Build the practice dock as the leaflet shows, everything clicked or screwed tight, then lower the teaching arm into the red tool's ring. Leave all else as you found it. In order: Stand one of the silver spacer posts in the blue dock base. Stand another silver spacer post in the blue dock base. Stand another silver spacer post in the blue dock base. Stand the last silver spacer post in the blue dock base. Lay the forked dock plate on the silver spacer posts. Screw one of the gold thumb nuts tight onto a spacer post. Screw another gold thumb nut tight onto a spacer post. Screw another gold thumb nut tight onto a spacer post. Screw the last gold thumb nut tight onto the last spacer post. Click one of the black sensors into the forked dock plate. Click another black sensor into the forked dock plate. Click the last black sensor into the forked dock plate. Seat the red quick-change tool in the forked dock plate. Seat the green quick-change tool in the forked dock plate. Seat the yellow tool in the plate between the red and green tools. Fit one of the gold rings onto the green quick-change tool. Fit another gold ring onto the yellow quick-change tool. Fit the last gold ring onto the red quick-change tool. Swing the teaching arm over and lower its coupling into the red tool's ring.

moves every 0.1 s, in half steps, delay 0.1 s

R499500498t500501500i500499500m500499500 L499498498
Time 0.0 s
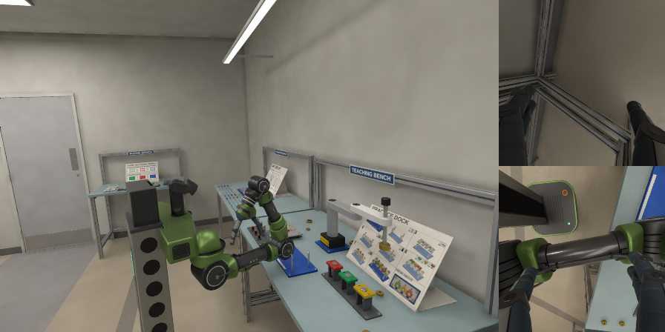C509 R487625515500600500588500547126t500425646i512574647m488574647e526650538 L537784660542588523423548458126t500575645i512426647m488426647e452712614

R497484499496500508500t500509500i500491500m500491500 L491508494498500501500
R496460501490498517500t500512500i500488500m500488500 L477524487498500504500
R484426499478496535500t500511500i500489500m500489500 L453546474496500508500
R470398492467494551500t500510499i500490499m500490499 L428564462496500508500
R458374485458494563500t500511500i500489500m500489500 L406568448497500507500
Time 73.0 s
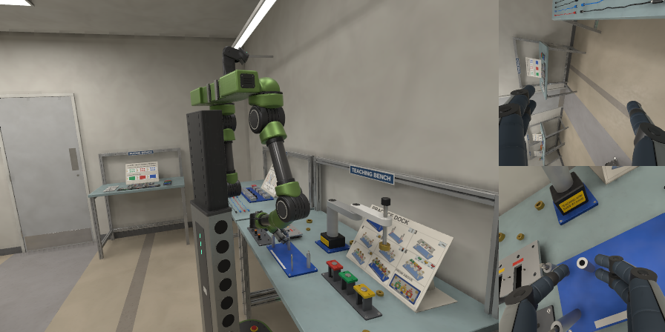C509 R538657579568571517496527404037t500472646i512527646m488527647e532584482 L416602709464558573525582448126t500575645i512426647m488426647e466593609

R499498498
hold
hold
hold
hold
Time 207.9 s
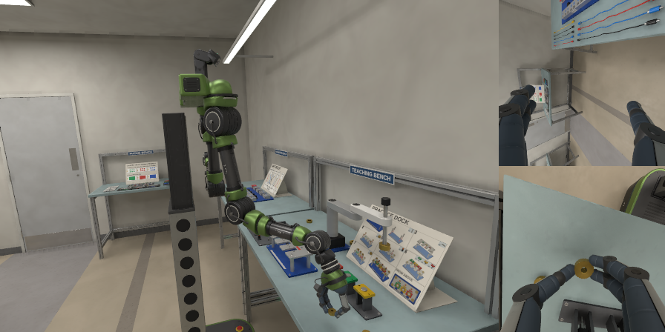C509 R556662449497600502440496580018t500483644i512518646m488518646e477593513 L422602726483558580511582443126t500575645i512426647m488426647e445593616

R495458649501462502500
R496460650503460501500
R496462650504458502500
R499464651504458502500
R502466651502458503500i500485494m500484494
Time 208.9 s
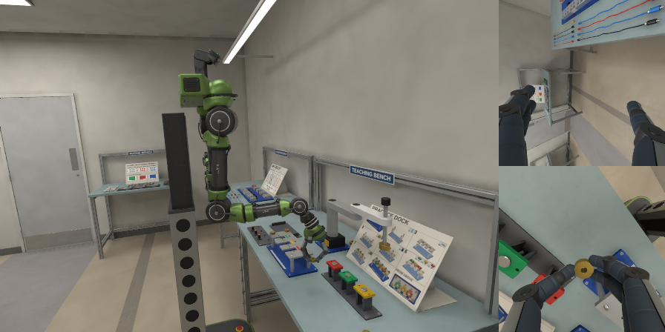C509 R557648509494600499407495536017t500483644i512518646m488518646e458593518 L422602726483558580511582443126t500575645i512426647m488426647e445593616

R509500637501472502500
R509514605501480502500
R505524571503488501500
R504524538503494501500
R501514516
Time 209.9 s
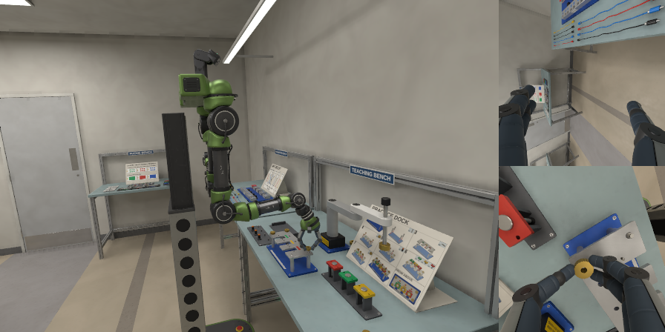C509 R559651533493600499402493520018t500483644i512518645m488518646e462593517 L422602726483558580511582443126t500575645i512426647m488426647e445593616

R501502497502500499500
hold
R501504497
R499504498
R499508498
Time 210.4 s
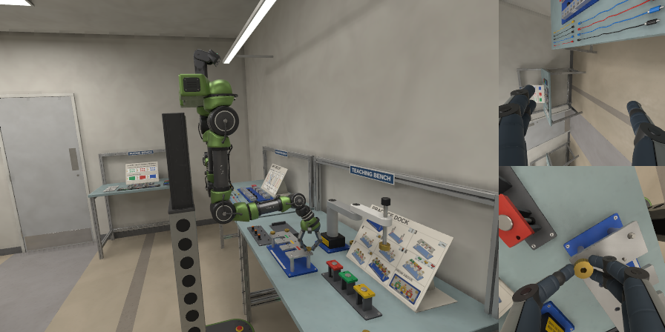C509 R559652533493600500402493520018t500483644i512518645m488517646e462593517 L422602726483558580511582443126t500575645i512426647m488426647e445593616

R499508498500522500500
R498508497500564500500
R498504497499602498500
R497502495499628498500
R497502495499636498500
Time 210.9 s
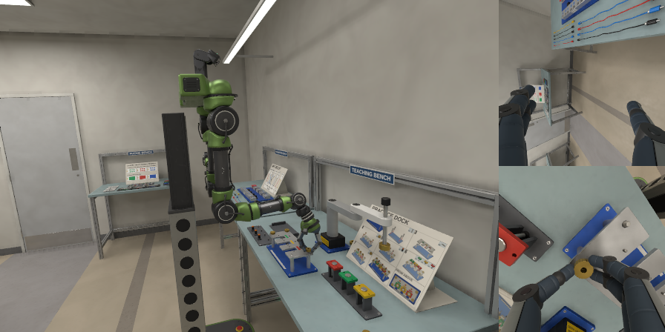C509 R559653533494600503419493559017t500483644i512517645m488517646e465593517 L421602726483558580511582443126t500575645i512426647m488426647e445593616

R497502495499640498500
R495502496498616501500
R498502497498576501500
R498502497
hold
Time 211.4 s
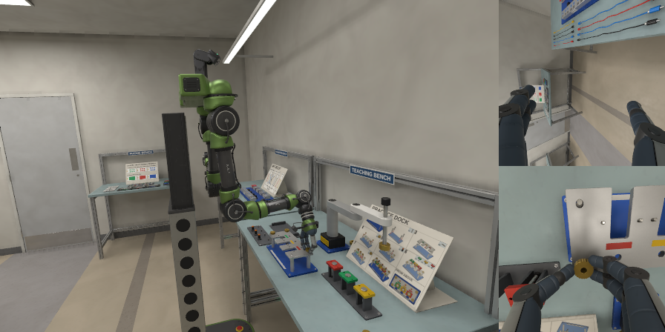C509 R559653532498600506476494597017t500483644i512518645m488517646e474593520 L422602726483558580511582443126t500575645i512426647m488426647e445593616

hold
hold
R498502501497500499500t500513495i500489496m500488496
R498502508493500497500t500504499i500496499m500496499
R501502523t500499500i500501500m500501500
R506502537496496498500t500498500i500502500m500502500
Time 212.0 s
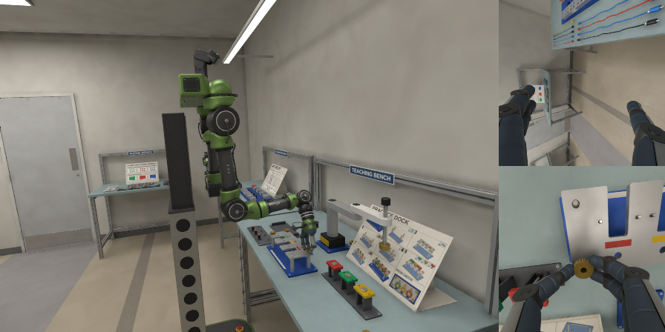C509 R559653533499600503478497598019t500481645i512518645m488517646e474593520 L422602726483558580511582443126t500575645i512426647m488426647e445593616

R494502533t500499499i500504500m500504500
R478504520500494500500t500501499i500504500m500505500
R460504506501494502500t500505498
R454504493t500509498
R469504465501494502500t500512498
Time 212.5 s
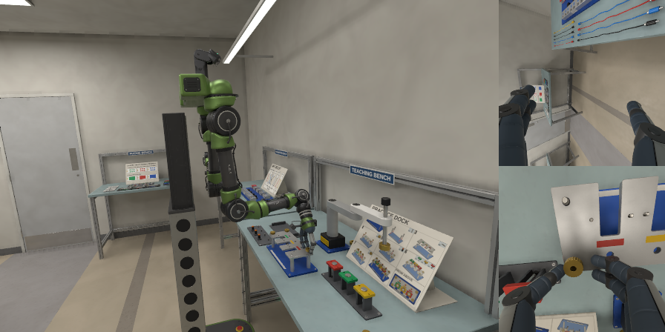C509 R557653536500600501476499597036t500468646i512522645m488522646e472593519 L422601726483558580511582443126t500575645i512426647m488426647e445593616

R493504444503494501500t500514497
R518502449503494501500t500511497
R533500470501494502500t500500501i500501500m500501500
R542500493t500495502i500502501
R542500508500496500500t500494502m500492499
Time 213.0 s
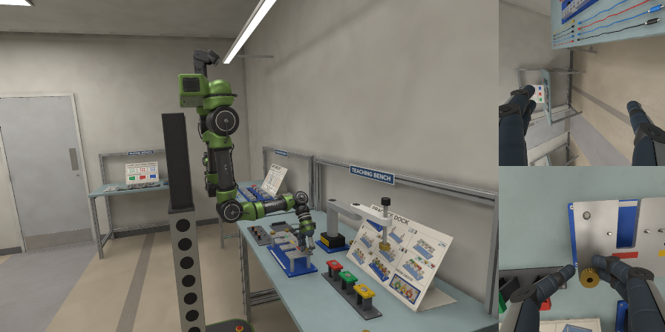C509 R557653529499600503472497596029t500481644i512522645m488532647e471593519 L421602726483558580512582443126t500575645i512426647m488426647e445593616

R522500536499496498500m500489499
R501498558499496498500t500498500i500495499m500490498
R479500551499496498500i500493499m500494499
R463500528500496500500t500499500i500497499m500501500
R455500502500494500500i500500501
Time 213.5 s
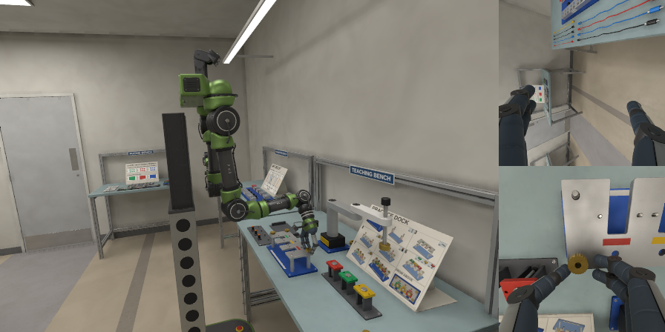C509 R560653536500600502469498595034t500471646i512523646m488521646e474593520 L422602726483558580511582443126t500575645i512426647m488426647e445593616

R452500487501494502500t500506499i500501500m500503501
R472502463t500510499
R499500442501496502500t500510499
R524500450500496500500t500508499
R537500472500494500500t500500499m500501500
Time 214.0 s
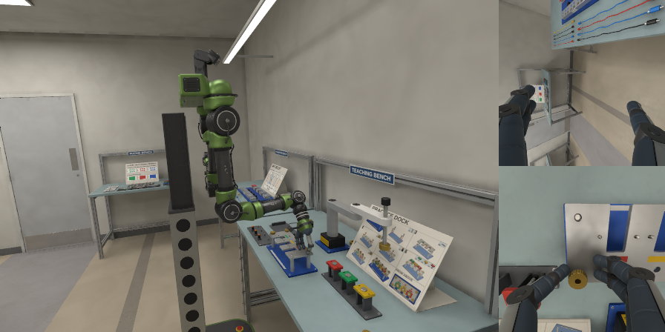C509 R555653531499600502466498594030t500477645i512524646m488524647e468594518 L421602726483558580512582443126t500575645i512426647m488426647e445593616

R541500496t500497500
R540500512500496500500m500493499
R519500538500496500500m500490498
R496498558i500496500m500489498
R473498550499496498500m500495499
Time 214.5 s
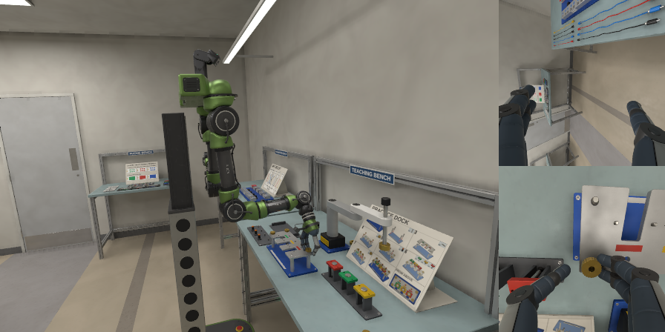C509 R561653532499600502463497593034t500475645i512528647m488525646e474593520 L421602726483558580511582443126t500575645i512426647m488426647e445593616

R461498524500496500500m500500501
R456498499500494500500t500501500m500502501
R454500483t500506499m500502500
R476502461501496502500t500509499i500501500
R504502442502496499500t500510499m500501500
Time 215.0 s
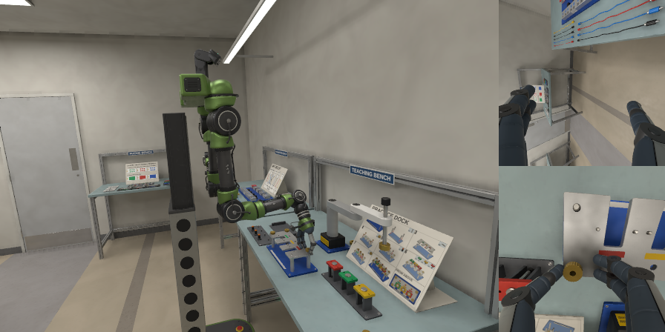C509 R555653535499600502460498592038t500469646i512524647m488524647e467594518 L422601726483558580511582443126t500575645i512426647m488426647e445593616

R529502451502496499500t500506499
R539502476500494500500t500501500
R542500501t500498500
R540500516500496500500m500492499
R514498539500496500500m500490498
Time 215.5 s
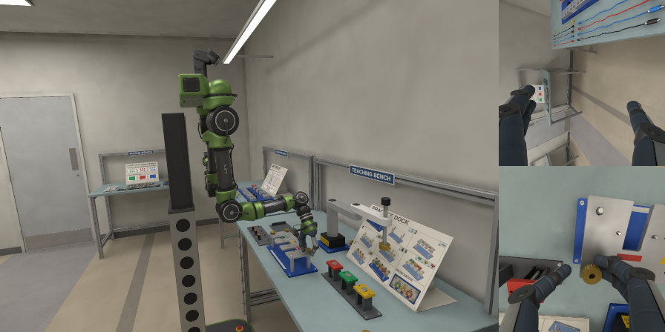C509 R559654529498600502457497590037t500475645i512527647m488532648e471593519 L421602726483558580512582443126t500575645i512426647m488426647e445593616

R491496557501496497500i500496499m500490498
R470498548499496498500i500493499m500495499
R459498521500496500500i500497500m500501500
R456500496500496500500t500501500i500499500
R456500479501496502500t500506499
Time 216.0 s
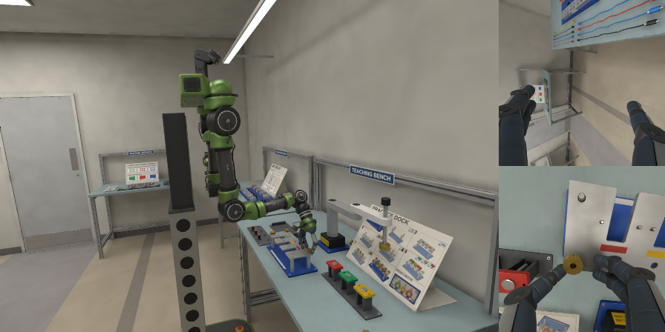C509 R558653536499600502454498589039t500467646i512524647m488523646e469594518 L422602726483558580511582443126t500575645i512426647m488426647e445593616

R479502459501494502500t500509499i500501500
R509500443t500510498
R532500454500496500500t500506499
R540500480500496500500t500501500
R541500503499496498500t500498501m500498500
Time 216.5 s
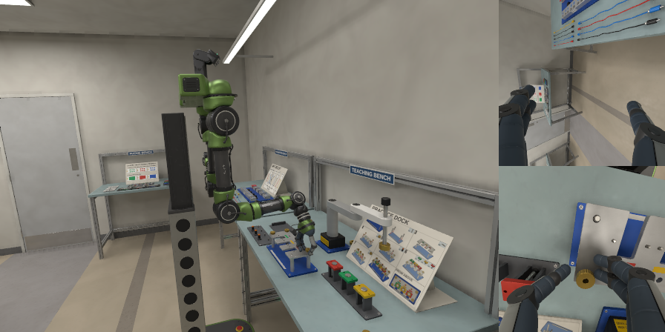C509 R557653529498600502451497587034t500476645i512525647m488529647e467593518 L421602726483558580512582443126t500575645i512426647m488426647e445593616

R537500518499496498500m500493499
R513500540499496498500t500498500m500491499
R485498556501496497500m500490499
R467498544500496500500i500494499m500496499
R456498518500496500500i500497500m500500499
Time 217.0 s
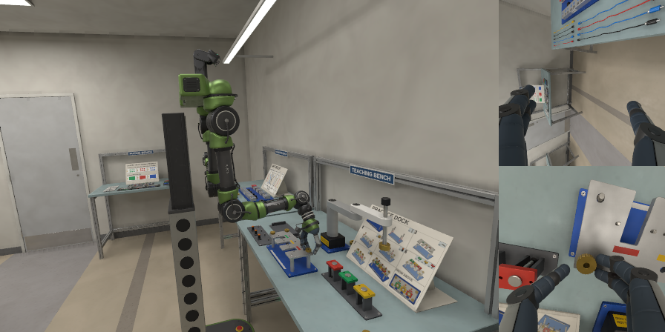C509 R560653535499600502449498586034t500474645i512526647m488523647e470594519 L422602726483558580511582443126t500575645i512426647m488426647e445593616

R457498493501494502500i500499500m500502500
R458500478t500507499
R483502458501496502500t500510499
R514502442500496500500t500511498
R535500456500496500500
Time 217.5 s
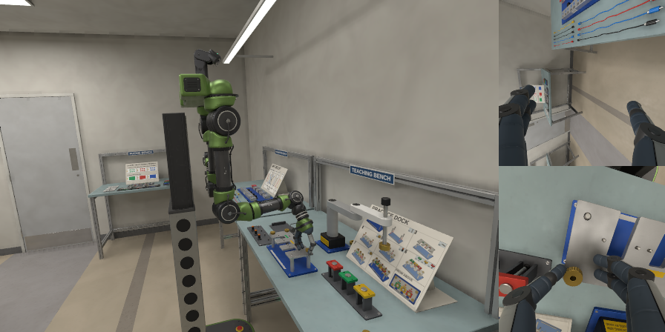C509 R554653532498600502446497584034t500473646i512525647m488524646e465593517 L421602726483558580512582443126t500575645i512426647m488426647e445593616

R542500481500496500500t500501500
R541500506499496498500t500497501
R536500521499496498500m500493499
R508498540499496498500m500490498
R482496556501496497500m500490498
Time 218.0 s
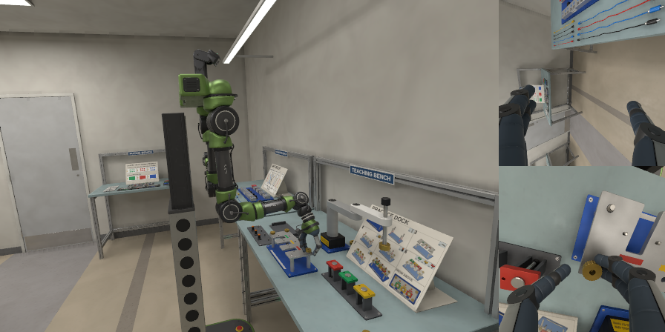C509 R561654531498600502443497582038t500474646i512530647m488529647e470594519 L421602726483558580512582443126t500575645i512426647m488426647e445593616

R463498542502496499500i500494499m500496499
R457500515500494500500i500498500m500500501
R456500489m500502501
R456500479501496502500t500506499
R464500483t500509498m500501500
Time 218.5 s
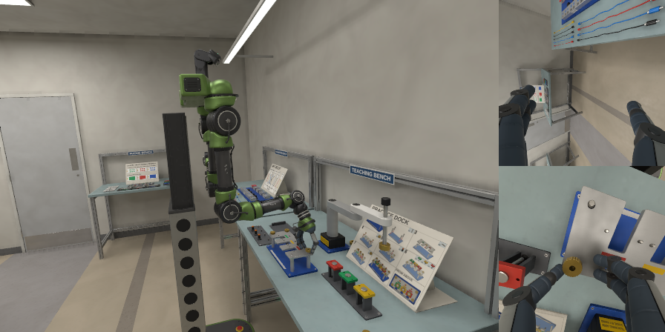C509 R556653535499600501440498580041t500466647i512525647m488524647e464593517 L422602726483558580511582443126t500575645i512426647m488426647e445593616

R479500490t500511498
Rt500509498
Rt500507498
hold
Rt500504499
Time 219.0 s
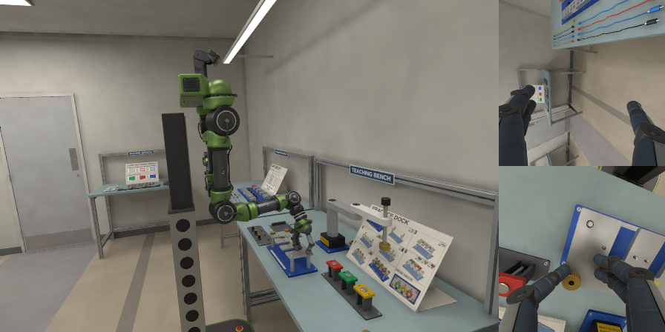C509 R552653534498600502440497580032t500475645i512525647m488525647e462593516 L421602726483558580511582443126t500575645i512426647m488426647e445593616

R511500488500498500500
R530500462t500503500
R543500456500496500500t500502500
R545500474500496500500t500499501
R540500499499494498500t500496501
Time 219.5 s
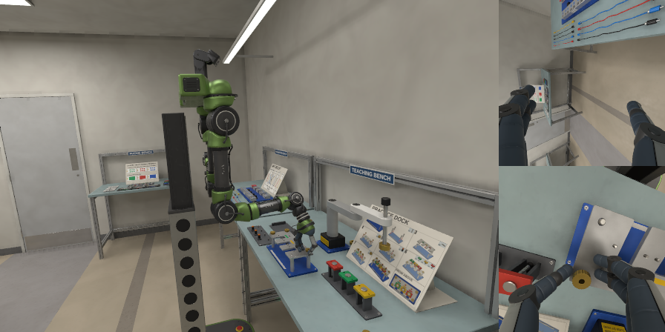C509 R557653529498600502439497579030t500478645i512525647m488527647e465593517 L421602726483558580512582443126t500575645i512426647m488426647e445593616

R538498517499494498500
R521498531m500491499
R491498550499496498500t500498500m500490498
R469498550501496497500i500495499m500492498
R456500528500496500500i500496499m500498500
